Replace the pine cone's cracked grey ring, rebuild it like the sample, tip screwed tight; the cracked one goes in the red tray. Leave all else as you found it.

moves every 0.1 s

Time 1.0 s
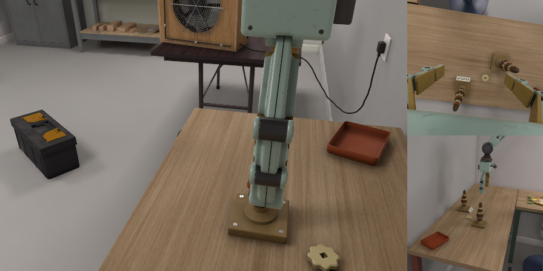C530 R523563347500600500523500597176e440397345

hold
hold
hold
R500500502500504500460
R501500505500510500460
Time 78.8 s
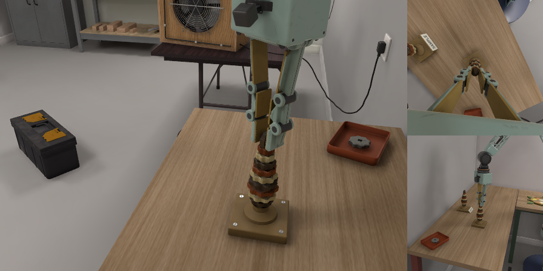C530 R529576387500600500448500585022e450406367

R500500499500540500500
R500500500500541500500
R500500500501541500500
R500500500501541500500
R500500500501540500500
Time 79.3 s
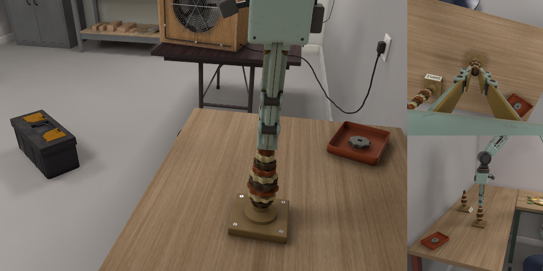C530 R529576387500600500523500597022e450406367

R500500500501540500500
R500500500501541500500
R500500500501541500500
R500500500500540500500
R500500500500540500500
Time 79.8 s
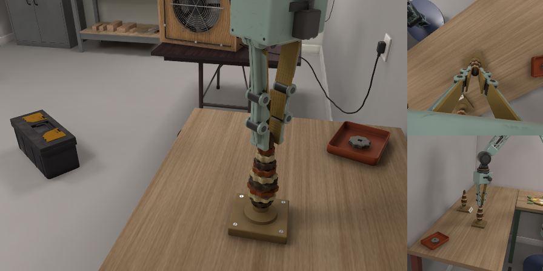C530 R529576387500600500584500554022e450406367

R500500500501541500500
R500500500501541500500
R500500500500541500500
R500500500500540500500
R500500500500540500500
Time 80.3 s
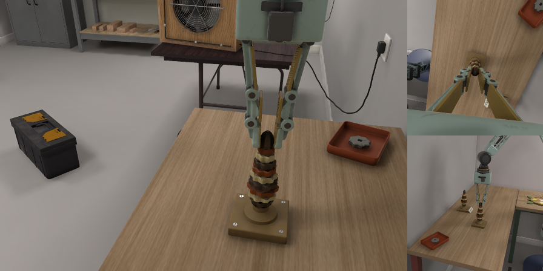C530 R529576387500600500598500480022e450406367

R500500500500541500500
R500500500500541500500
R500500500500540500500
R500500500500540500500
R500500500500537500511
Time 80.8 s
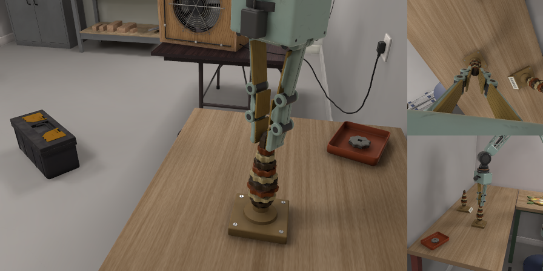C530 R529576387500600500557500418022e450406367

R500500500500524500500
R500500500500506500500
R500500500500483500500
R500500500500466500500
R500500500500459500500
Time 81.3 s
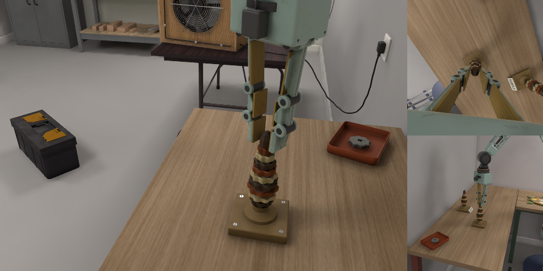C530 R529576387500600500572500431033e450406367

R500500500500458500500
R500500500500459500500
R500500500500459500500
R500500500500460500500
R500500500500460500500
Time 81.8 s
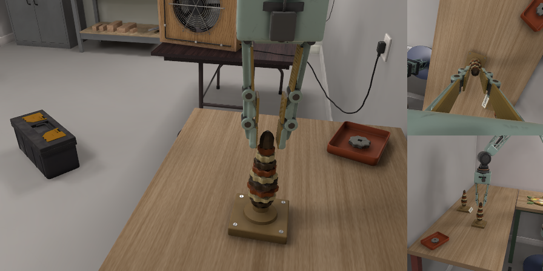C530 R529576387500600500600500501034e450406367

R500500500500459500500
R500500500500459500500
R500500500500460500500
R500500500500460500500
R500500500500460500500
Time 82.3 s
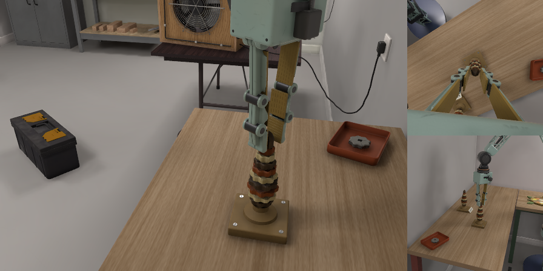C530 R529576387500600500571500571034e450406367

R500500500500459500500
R500500500500459500500
R500500500500460500500
R500500500500460500500
R500500500500459500500
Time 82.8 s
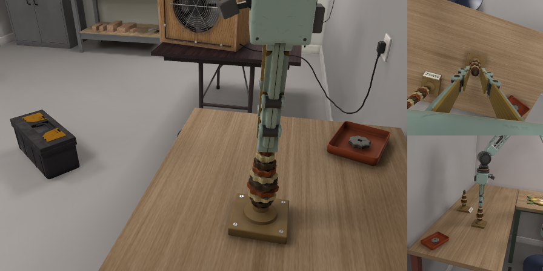C530 R529576387500600500501500600033e450406367

R500500500500459500500
R500500500500460500500
R500500500500460500500
R500500500500459500500
R500500500500459500500
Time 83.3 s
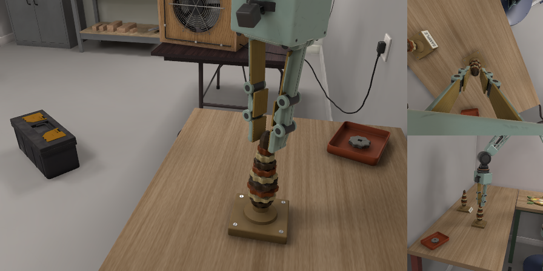C530 R529576387500600500431500572033e450406367

R500500500500460500500
R500500500500460500500
R500500500500460500500
R500500500500460500500
R500500500500460500500
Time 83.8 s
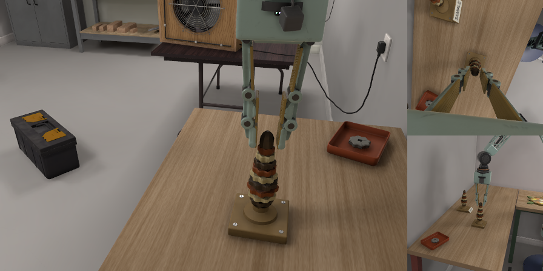C530 R529576387500600500400500504033e450406367

R500500500500459499500
R500500500500459499500
R500500500500459500500
R500500500500460500500
R500500500500460500500
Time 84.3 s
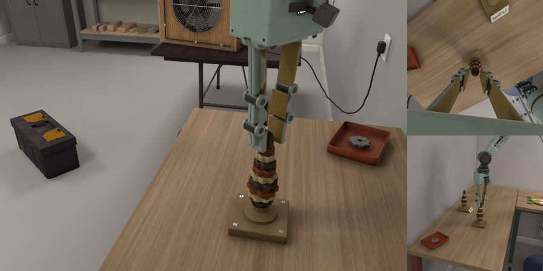C530 R529576387500600500425500433033e450406367

R500500500500459500500
R501501500500459500500
R500500499500460500500
R500500500500460500500
R500500500500466500485
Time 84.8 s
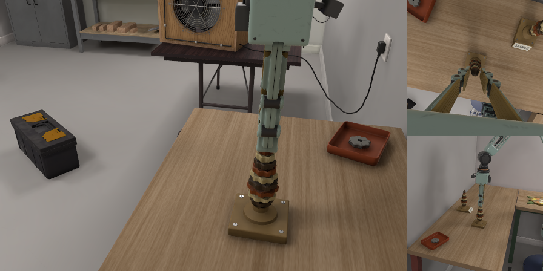C530 R529576387500600500492500400034e450406367

R500500500500479500500
R499500500500491500500
hold
hold
R500500500500501500493
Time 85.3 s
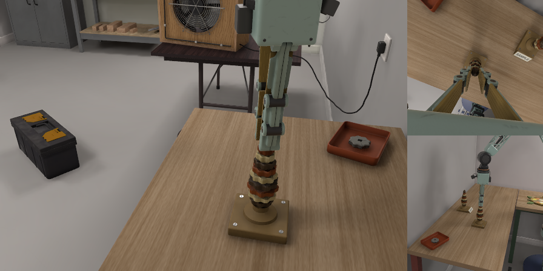C530 R529576387500600500506500400023e450406367

R500500500500500500504
R500500500500500500500
hold
hold
R500500500500517500500
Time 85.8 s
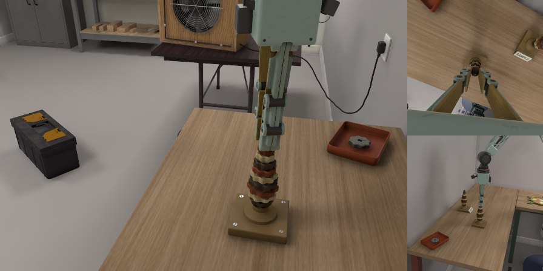C530 R529576387500600500503500400023e450406367

R500500500500534500500
R500500500500540500500
R500500500500539500500
R500500500500539500500
R500500500500540500500
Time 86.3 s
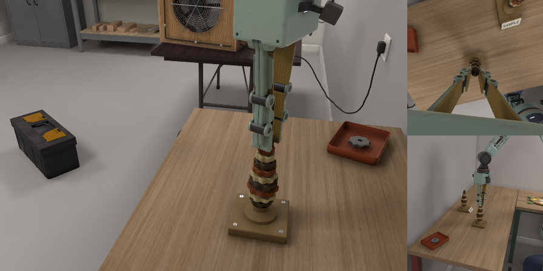C530 R529576387500600500434500425023e450406367

R500500500500540500500
R500500500500539500500
R500500500500539500500
R500500500500540500500
R500500500500540500500
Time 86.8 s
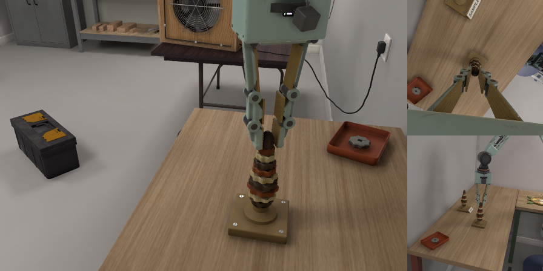C530 R529576387500600500401500483023e450406367

R500500500500540500500
R500500500500540500500
R500500500500539500500
R500500500500539500500
R500500500500540500500
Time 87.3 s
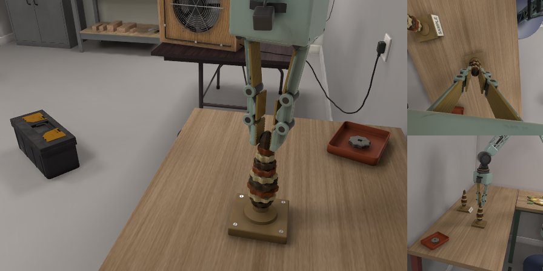C530 R529576387500600500421500562023e450406367

R500500500500540500500
R500500500500539500500
R500500500500531500500
R500500500500520500500
R500500500500514500500
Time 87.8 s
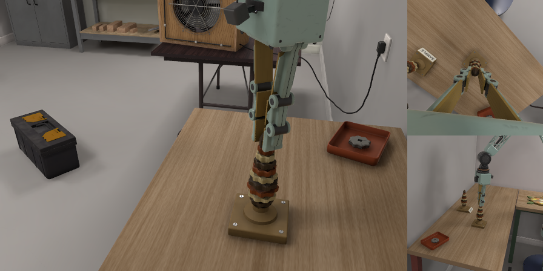C530 R529576387500600500466500594023e450406367

R500500500500513500500
R500500500500513500500
R500500500500513500500
R500500500500513500500
R500500500500516500500
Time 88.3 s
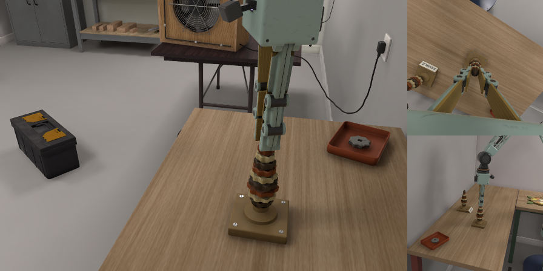C530 R529576387500600500491500600023e451406367

R500500500500526500500
R500500500500535500500
R500500500500539500500
R500500500500539500500
R500500500500539500500
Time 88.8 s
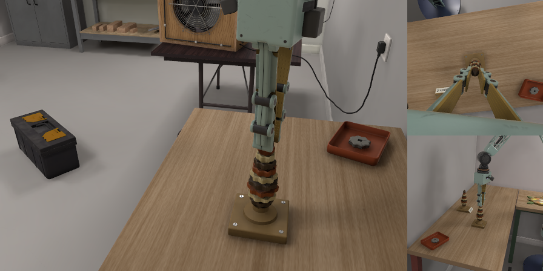C530 R529576387500600500555500583023e451406367

R500500500500540500500
R500500500500540500500
R500500500500539500500
R500500500500539500500
R500500500500540500500
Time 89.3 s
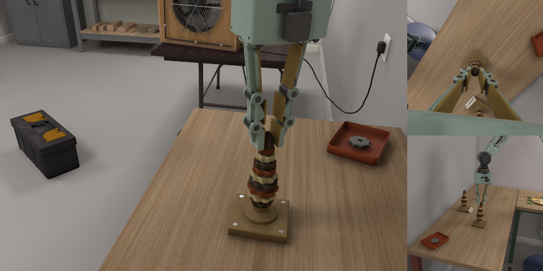C530 R529576387500600500597500523023e451406367

R500500500500540500500
R500500500500540500500
R500500500500540500500
R500500500500495500500
hold
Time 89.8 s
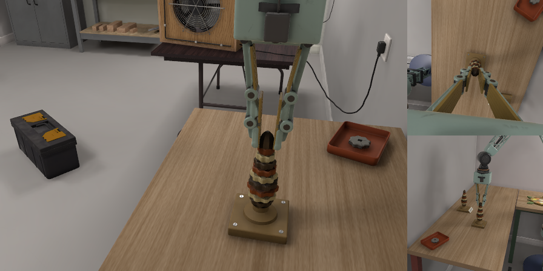C530 R529576387500600500599500485022e451406367

hold
hold
hold
R500500500500513500500
R500500500500524500500
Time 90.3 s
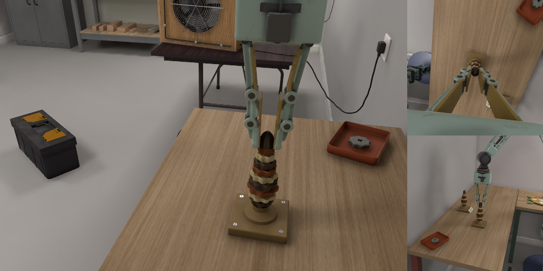C530 R529576387500600500598500478022e451406367

R500500500500519500500
hold
hold
hold
R500500500500509500500
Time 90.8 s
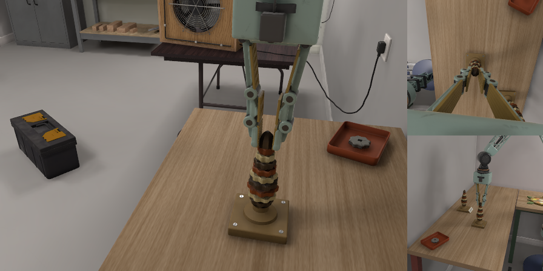C530 R529576387500600500595500468022e451406367

R500500500500515500500
R500500500500512500500
hold
hold
R500500500500501500518
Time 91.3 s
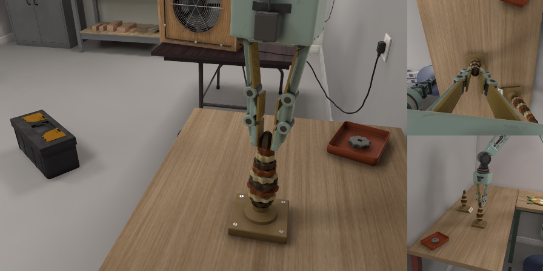C530 R529576387500600500589500455022e451406367

hold
hold
hold
R500499500500501500530
R500495500
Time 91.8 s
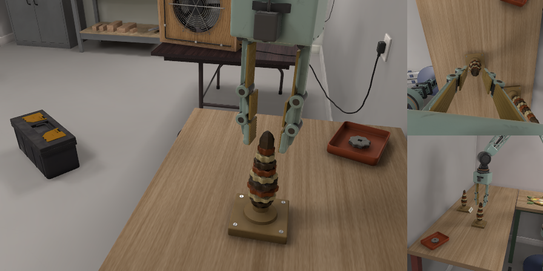C530 R529576387500600500589500454056e451406367

R500488500
R500476500
R500467500
R499463500
R500465500
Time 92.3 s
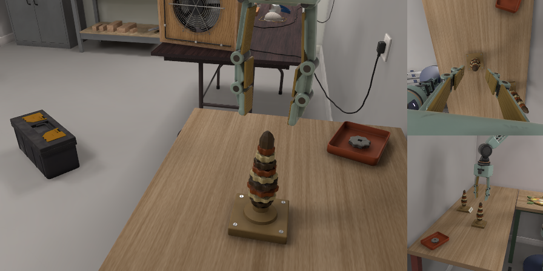C530 R529561387501600500589500454070e443400365

R500473500
R500484500
R501494500
hold
hold
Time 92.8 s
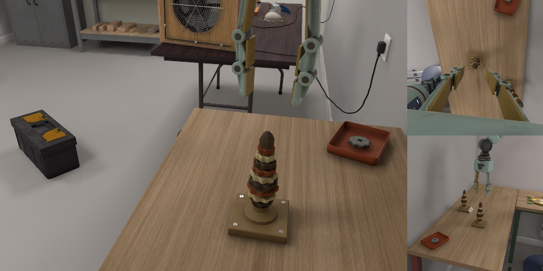C530 R529555387500600500589500454070e439398364

R500500500
hold
hold
hold
hold
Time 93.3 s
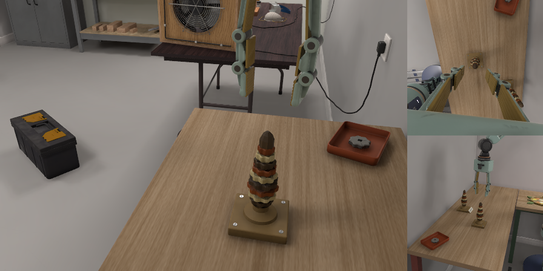C530 R529554387500600500589500454070e439398364

hold
hold
hold
hold
hold
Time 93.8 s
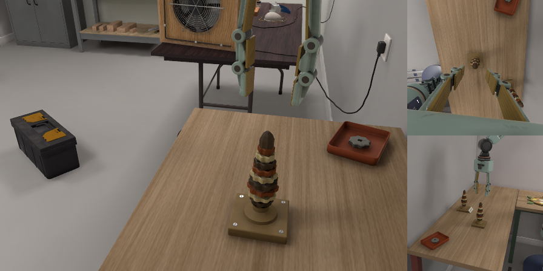C530 R529554387500600500589500454070e439398364

done
